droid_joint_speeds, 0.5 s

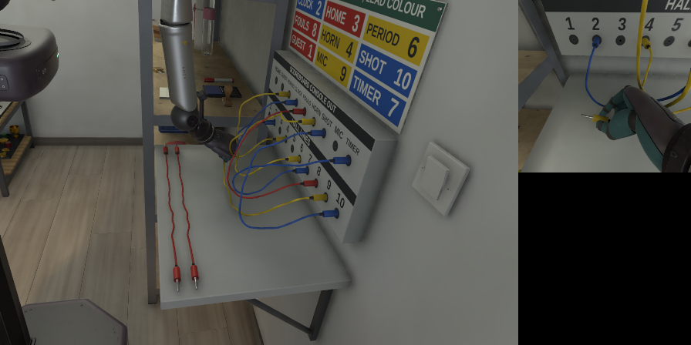R joints -17 81 -1 91 -10 -40 54, 574 212 48, 11 56 -82, 97 -24 -4, 1, tips 15 35 124, 17 57 126, 7 45 63, -10 41 57, -22 41 51. Torso joints 941. Base. Camera 350 -807 607, 28 81 -51, 96 -25 13

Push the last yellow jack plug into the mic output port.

[0.00, -0.37, 0.12, 0.78, 0.44, -0.18, 0.16, 1.00, 0.004, 0.022, -0.014, 0.006, -0.022, -0.014, 0.000, 0.000, 0.000, 0.000, 0.002, -0.001, -0.001, 0.002, -0.002, -0.003, 0.000, 0.000, 0.000]
